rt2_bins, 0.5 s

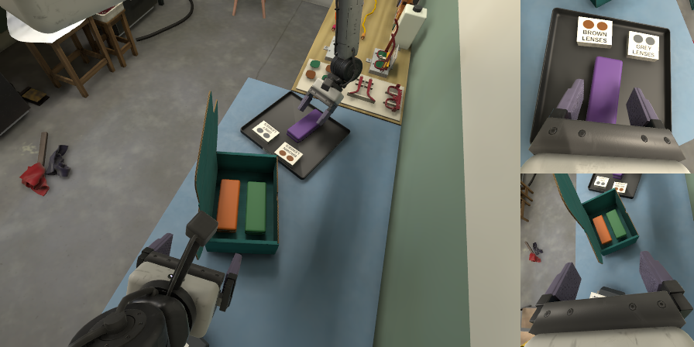R 252 -175 317, -26 67 -70, 93 36 0, 94. L 156 421 69, -11 -70 -71, -99 16 0, 69. Base. Camera 358 -226 723, -26 46 -85, 80 59 8

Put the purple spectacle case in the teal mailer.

0 128 128 128 128 128 128 0 126 121 114 128 128 128 67 128 128 128
